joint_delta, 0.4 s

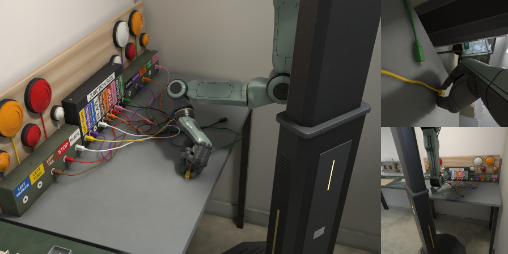R joints -42 -9 95 47 -111 -168, 141 280 19, -26 59 -77, -92 -40 0, 10, tips 20 35 149, 21 77 151, 8 52 89, -13 48 80. Torso joints 827. Base. Camera -790 863 880, 71 -45 -54, -54 -84 -1

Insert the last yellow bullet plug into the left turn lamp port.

R500500501500500501490t500506500i501491500m500500500r500500500 B500500500
